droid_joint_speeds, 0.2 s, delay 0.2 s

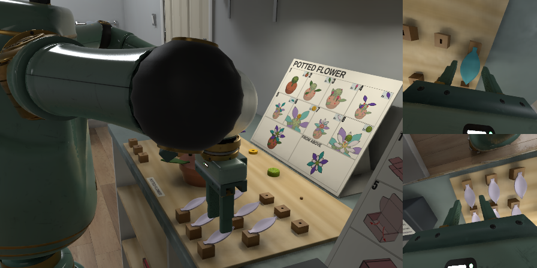R joints 120 72 -124 140 108 -90 93, 338 -289 77, 1 0 -100, -1 100 0, 42. L joints 103 60 -110 111 111 -88 77, 459 305 45, 0 1 -100, -1 100 1, 57. Torso joints 278. Base. Camera 97 -823 434, 34 88 -32, 93 -36 -1

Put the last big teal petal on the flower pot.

[0.00, 0.00, 0.00, 0.00, 0.00, 0.00, 0.00, 0.62, 0.00, 0.00, 0.00, 0.00, 0.00, 0.00, 0.00, 0.70, 0.000, 0.000, 0.000, 0.00]
